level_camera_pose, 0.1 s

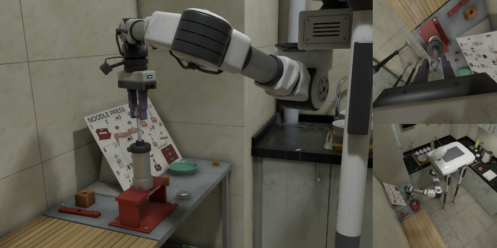R -139 197 979, -1 100 0, -71 0 71, 30. Base. Camera 501, -1 23 97, 100 4 0
R465549495499600500429500571030 B500500500

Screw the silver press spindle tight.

R465549495499600500429500571014
